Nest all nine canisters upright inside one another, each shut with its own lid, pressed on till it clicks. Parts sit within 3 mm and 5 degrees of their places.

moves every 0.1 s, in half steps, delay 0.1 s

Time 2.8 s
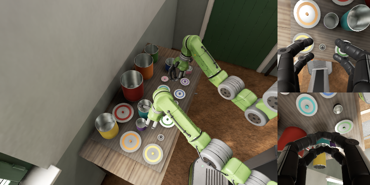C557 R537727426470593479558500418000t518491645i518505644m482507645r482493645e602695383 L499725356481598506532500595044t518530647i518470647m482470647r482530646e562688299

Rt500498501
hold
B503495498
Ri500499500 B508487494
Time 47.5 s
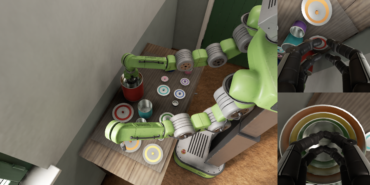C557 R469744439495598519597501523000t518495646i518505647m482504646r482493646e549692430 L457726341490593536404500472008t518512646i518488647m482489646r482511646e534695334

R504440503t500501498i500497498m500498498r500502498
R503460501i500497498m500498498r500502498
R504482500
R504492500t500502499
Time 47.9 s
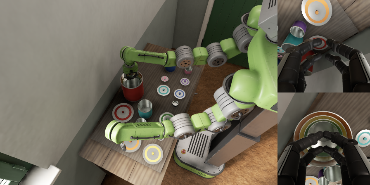C557 R469733440495598520597500523000t518493646i518505646m482505646r482492645e548685430 L457726341490593536404500472008t518512646i518488647m482489646r482511646e534695334

hold
hold
R510496498497504499500t500501499i500498499m500498499r500502499
R517494494492510497500t500498500i500503500m500503500r500498500
R529490486484518499500t500494500i500508501m500508501r500495501
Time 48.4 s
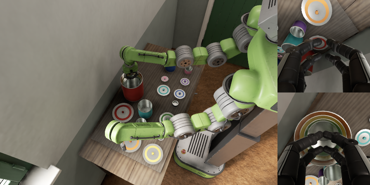C557 R469733439496598519598500522000t518492646i518505646m482505645r482492645e548685430 L457726341490593536404500472008t518512646i518488647m482489646r482511646e534695334

R538490478479522497500t500493501i500509501m500509501r500494501e514504511
R546490467474524497500t500495501
R550488461474526497500t500499501i500503500m500503501r500498501
R553492457473526499500t500501500
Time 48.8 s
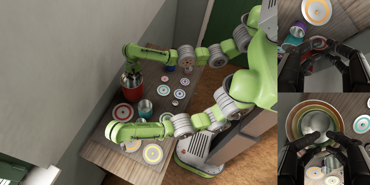C557 R475731434499600506600500508012t518486646i518513647m482513646r482487646e552685432 L457726341490593536404500472008t518512646i518488647m482489646r482511646e534695334

R552496455473526499500i500499500m500499500r500501500
R550506456471526500500t500501500
R547514458472526502500
R544522462472526502500t500501500i500499500m500499500r500501500
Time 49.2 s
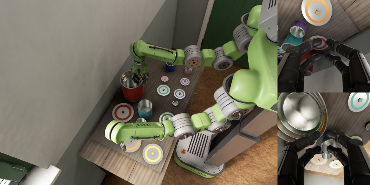C557 R484730426498599490600501491012t518486646i518514647m482514647r482486647e562688433 L457726341490593536404500472008t518512646i518488647m482489646r482511646e534695334

R543524464473524504500
R539528470478522504500t500501500i500499500m500499500r500501500
R534528479482520504500r500501500
R526522485488516503500
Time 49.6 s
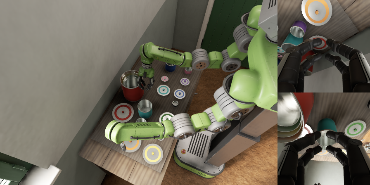C557 R492734417492596472596501473010t518487646i518513647m482513647r482487646e573697434 L457726341490593536404500472008t518512646i518488647m482489646r482511646e534695334

R520516491492510502500
R511508495
hold
hold
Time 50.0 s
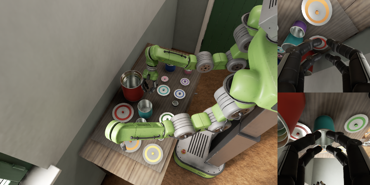C557 R497739414487593466593500464009t518488646i518512647m482512647r482488646e580702434 L457726341490593536404500472008t518512646i518488647m482489646r482511646e534695334

hold
R505498502
hold
B499503500
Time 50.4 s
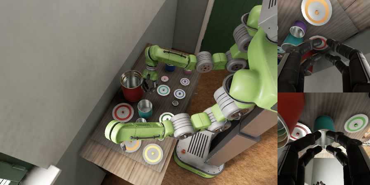C557 R497739414487593466593500464009t518488646i518512647m482512647r482488646e580702434 L457726341490593536404500472008t518512646i518488647m482489646r482511646e534695334

B496511499
B492523499
B489535498
B486545498
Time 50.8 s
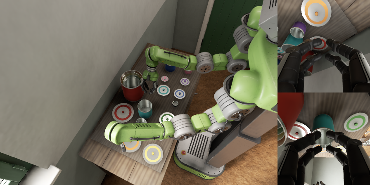C557 R497739411487593465593500464009t518488646i518512647m482512647r482488646e579702429 L457726338490593535404500472008t518512646i518488647m482489646r482511646e534695329

B483551497
B482554497
B482554497
B484550498
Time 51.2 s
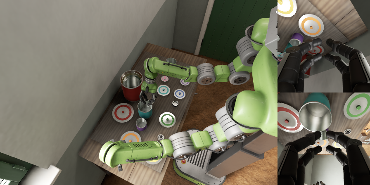C557 R494739389487593466593500463009t518488646i518512647m482512647r482488646e577702409 L453726316490593536404500473008t518512646i518488647m482489646r482511646e530695309

B486543498
R504500507498500501500 B489533498
B492523499
R504498507
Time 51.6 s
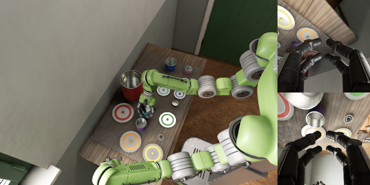C557 R491739370486593466593500462009t518488646i518512647m482512647r482488646e575702390 L450726298490593536404500474008t518512646i518488647m482489646r482511646e527695290

hold
hold
hold
L503500496
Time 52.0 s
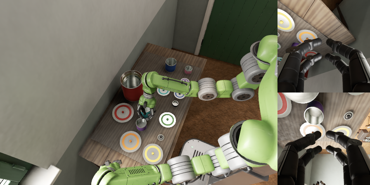C557 R491739369486593466593500462009t518488646i518512647m482512647r482488646e574702387 L450726296490593536404500473008t518512646i518488647m482489646r482511646e527695288

hold
hold
hold
hold
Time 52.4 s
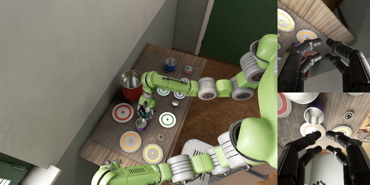C557 R491739368486593466593500462009t518488646i518512647m482512647r482488646e574702387 L450726296490593536404500473008t518512646i518488647m482489646r482511646e527696288

hold
hold
R512508492500506500500
R522520478500516500500
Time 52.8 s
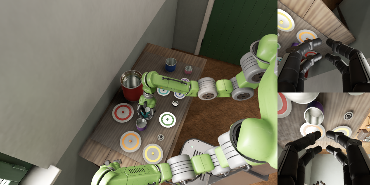C557 R491739369486593466593500462009t518488646i518512647m482512647r482488646e574702387 L450726296490593536404500473008t518512646i518488647m482489646r482511646e527696288

R537538462500526500500
R548548452501532502500
R553556449500536500500
R554558451498538501500
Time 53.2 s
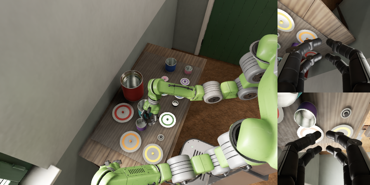C557 R497746362481593469585500448009t518488646i518512647m482512647r482488646e584708384 L450726296490593536404500473008t518512646i518488647m482489646r482511646e527695288

R550562453498538501500
R545562456500538500500
R534558465500534500500
R526554476498528501500
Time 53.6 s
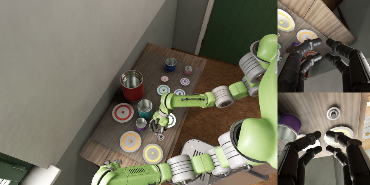C557 R507759352473593475568500426009t518488646i518512647m482512647r482488646e598716382 L450726296490593536404500473008t518512646i518488647m482489646r482511646e527695288

R518544487498520501500
R513532494500512500500
R505516497
R503506501
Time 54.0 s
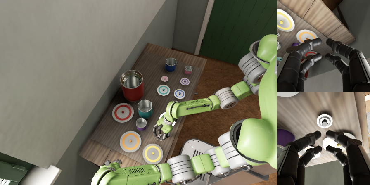C557 R510768348469593480555500417009t518488646i518512647m482512647r482488646e604719382 L450726296490593536404500473008t518512646i518488647m482489646r482511646e527696288

hold
R503498501
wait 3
R500500500
hold
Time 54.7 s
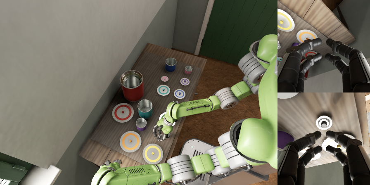C557 R510769348469593480555500417009t518488646i518512647m482512647r482488646e604719382 L450726296490593536404500473008t518512646i518488647m482489646r482511646e527696288

hold
hold
R504512498
R504524496
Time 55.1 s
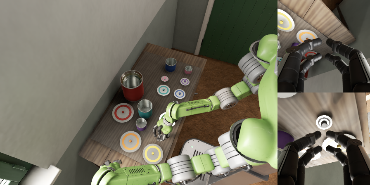C557 R510769348469593480555500417009t518488646i518512647m482512647r482488646e603719382 L450726296490593536404500473008t518512646i518488647m482489646r482511646e527696288

R504528498
R503522501
R503514501
R503506501
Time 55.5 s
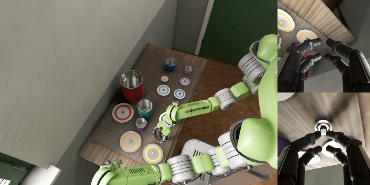C557 R510774348469593480555500417009t518488646i518512647m482512647r482488646e604721381 L450726296490593536404500473008t518512646i518488647m482489646r482511646e527696288

R503500501
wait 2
Rt500505500i500494500m500495500r500504500
R503500501
Rt500505500i500494500m500495500r500505500
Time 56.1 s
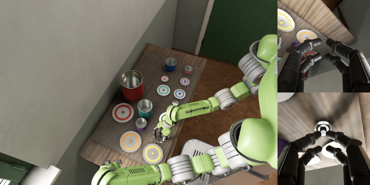C557 R510775348469593480555500417007t518489647i518512647m482512647r482488646e604721382 L450726296490593536404500473008t518512646i518488647m482489646r482511646e527696288

Rt500499500i500499499m500495500r500505500
Rt500501500i500496499m500498500r500502500
Rt500507497i500488495m500492496r500507496
Rr500507496
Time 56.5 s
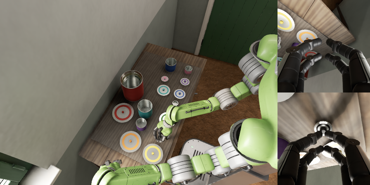C557 R510775348469593480555500417004t518491647i518510648m482507647r482493647e604721382 L450726296490593536404500473008t518512646i518488647m482489646r482511646e527696288

Rt500508497i500488495m500491496r500508496
Rt500508497i500487495m500491496r500509497
Rt500509496i500486494m500490495r500510496
R503494501t500510496i500485493m500488495r500511495
R504480503t500511495i500483492m500487494r500512494
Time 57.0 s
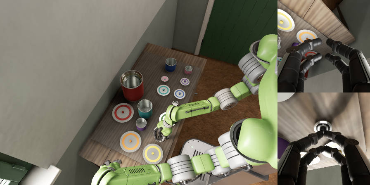C557 R510775348469593480555500417000t518492647i518508647m482505646r482494646e604721382 L450726296490593536404500473008t518512646i518488647m482489646r482511646e527696288

R507458510498506501500i500482491m500486493r500514493
R515444526498512501500t500512494i500481490m500485492r500515492
R524438548500522500500t500513494m500484492
R533444571500530500500t500514493i500478489m500482491r500517491
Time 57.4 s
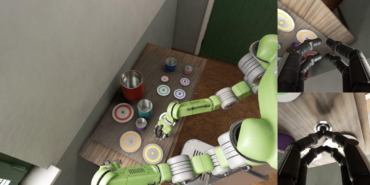C557 R511769349468593480553500415000t518492647i518508647m482505646r482494646e606719382 L450726296490593536404500473008t518512646i518488647m482489646r482511646e527696288

R541456587499534498500t500515493i500477488m500481490r500518491
R545470596499534498500t500516492i500476487m500480489r500519490
R546480598502534499500t500517491i500475486m500479488r500520489
R549488599502534499500i500474485m500478487r500522488
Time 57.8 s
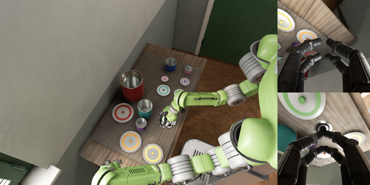C557 R519758367465593487531499405000t518492647i518508647m482505646r482494646e616716385 L450726296490593536404500473008t518512646i518488647m482489646r482511646e527696288

R549494599502534499500t500518490i500472484m500477486r500523487
R550498600502532499500t500519489i500471483m500476485r500524486
R548504601502534499500t500520489i500470482m500475485r500525485
R547510600502534499500t500521488i500469481m500474484r500526484
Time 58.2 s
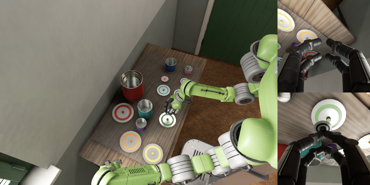C557 R528757387463593496509499400000t518492647i518508648m482505646r482494645e627715385 L450726296490593536404500473008t518512646i518488647m482489646r482511646e527696288

R544522590502532499500i500468480m500473483r500527483
R536534574502530499500t501522487i500467479m500472482r500528482
R527538554500524500500t501523487i500466478m500471481r500529482
R518534531500516500500t501524486i500465477m500470480r500530481
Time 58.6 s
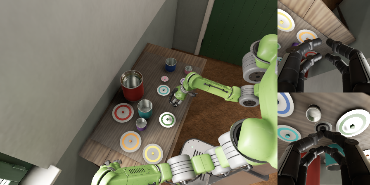C557 R537761405464593505486499401000t518493647i518508648m482504646r482495645e632715381 L450726296490593536404500473008t518512646i518488647m482489646r482511646e527696288

R511522517t500522487i500467479m500472482r500528483
R505510506t500517491i500474485m500479488r500520489
Rt500512494i500480490m500485493r500514493
Rm500485492
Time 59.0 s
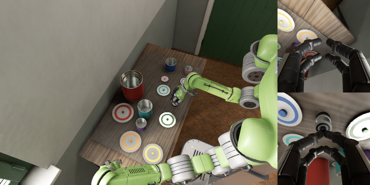C557 R539766410464593507479499402000t519493647i518508648m482505646r482495645e633716380 L450726296490593536404500473008t518512646i518488647m482489646r482511646e527696288

hold
R503504501503502501500
R502512499
R504518498e502516499 Le500498500
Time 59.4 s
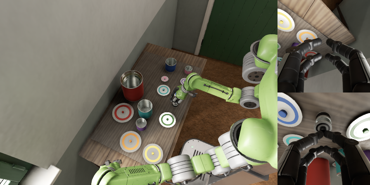C557 R539767410464593508478500402000t519493647i518508648m482505646r482494646e634717380 L450726296490593536404500473008t518512646i518488647m482489646r482511646e527696288

R502520499
R503520501
R503518501
R505522502
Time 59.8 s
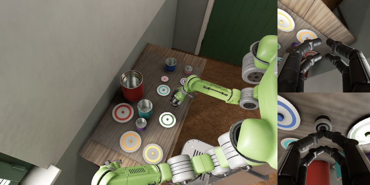C557 R538770410464593509478500402000t519493647i518508648m482505646r482494646e634719380 L450726296490593536404500473008t518512646i518488647m482489646r482511646e527695288

R507530501t500515492i500477487m500481489r500518490
R507532501t500518491i500473485m500478487r500522488
Rt500520489i500470482m500475484r500525485
Rt500522488i500467480m500472482r500528483
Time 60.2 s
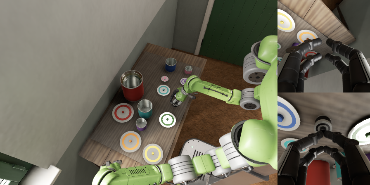C557 R539771410463592509478501402000t518492646i518508647m482505646r482494645e634719380 L451726296490593536404500473008t518512646i518488647m482489646r482511646e527695288

Rt500524486i500464476m500469479r500531479
Rt500525485i500463475m500468478r500532478
R504522500
R504508500
